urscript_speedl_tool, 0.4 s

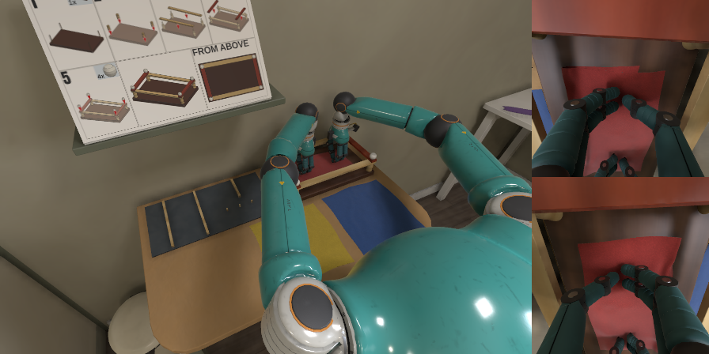R 251 679 813, 1 100 1, 41 0 -91, 2, tips 0 -10 145, 12 9 146, -12 9 146. L 118 679 750, 1 100 1, -41 -1 91, 3, tips 0 11 146, 12 -9 147, -12 -10 147. Base. Camera 719, -2 69 72, 100 3 0

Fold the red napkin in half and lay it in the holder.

speedl(in_tool([-0.001, 0.017, 0.000, 0.00, 0.00, 0.00]), a=5) # right
rq_move(248) # right
set_thumb([0.000, 0.000, 0.000]) # right
set_index([0.000, 0.000, 0.000]) # right
set_middle([0.000, 0.000, 0.000]) # right
speedl(in_tool([0.001, -0.016, 0.001, 0.00, 0.00, 0.00]), a=5) # left
rq_move(248) # left
set_thumb([0.000, 0.000, 0.000]) # left
set_index([0.000, 0.000, 0.000]) # left
set_middle([0.000, 0.001, -0.004]) # left
set_base([0.000, 0.000, 0.000])
